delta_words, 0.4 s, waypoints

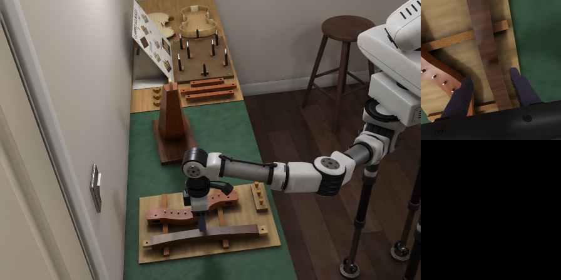R -96 1065 978, 0 100 0, 7 0 -100, 56. Camera 1166, -4 62 79, 100 7 0

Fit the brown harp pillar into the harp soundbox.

R right 4 down 68 near 1 tipaway 0
